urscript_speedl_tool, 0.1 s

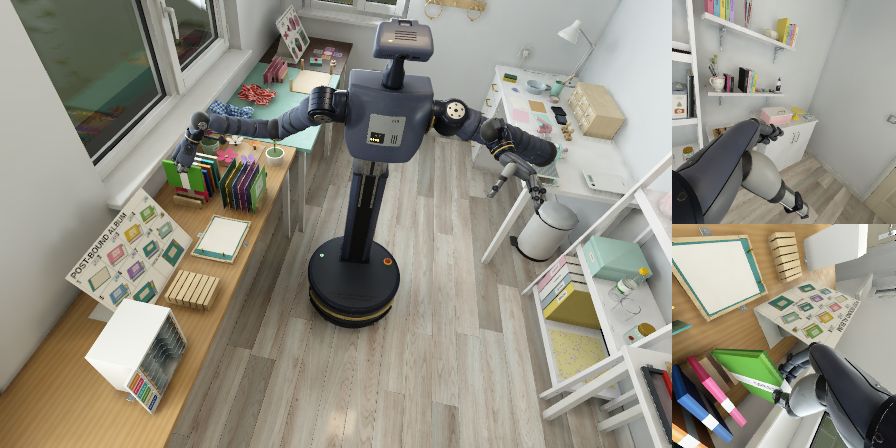R -546 1003 1196, -53 78 34, -10 34 -94, 10, tips 16 35 124, 24 60 125, 6 58 125, -10 42 56, -22 42 51. L 540 667 741, -27 58 -77, -87 20 46, 96, tips 15 12 123, 21 -106 124, 4 -106 125, -13 -107 122, -28 -104 102. Base. Camera 1263, 6 74 68, 100 -8 0

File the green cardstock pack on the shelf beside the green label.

speedl(in_tool([0.031, 0.077, -0.121, 0.09, -0.51, -0.50]), a=5) # right
rq_move(255) # right
set_thumb([0.000, 0.000, 0.000]) # right
set_index([0.000, 0.000, 0.000]) # right
set_middle([0.000, 0.000, 0.000]) # right
set_ring([0.000, 0.000, 0.000]) # right
set_little([0.000, 0.000, 0.000]) # right
speedl(in_tool([0.000, 0.000, 0.000, 0.00, 0.00, 0.00]), a=5) # left
rq_move(0) # left
set_thumb([0.000, 0.000, 0.000]) # left
set_index([0.000, 0.000, 0.000]) # left
set_middle([0.000, 0.000, 0.000]) # left
set_ring([0.000, 0.000, 0.000]) # left
set_little([0.000, 0.000, 0.000]) # left
set_base([0.000, 0.000, 0.00])
